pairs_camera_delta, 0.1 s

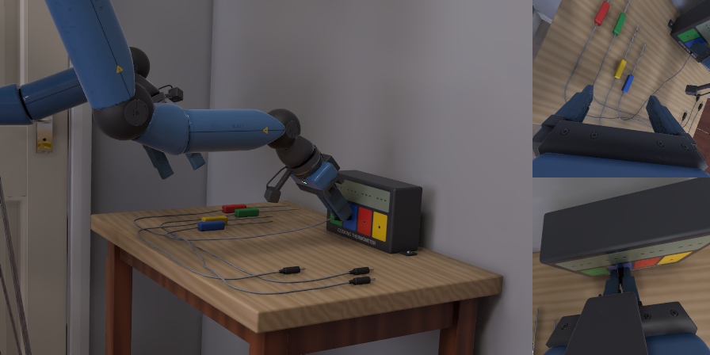R 148 66 1644, 55 70 47, 51 16 -84, 10. L -172 -22 1693, 43 89 18, 68 -18 -71, 94. Base. Camera 384, 5 -99 -16

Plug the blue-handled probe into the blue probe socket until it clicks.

R: position x=-2 y=+0 z=-1 rotation rx=+0.0 ry=+0.0 rz=+0.1 grip=-10 | L: position x=-1 y=-1 z=-1 rotation rx=+0.1 ry=+0.0 rz=-0.1 | base forward=-1 left=+0 turn_left=+0.0
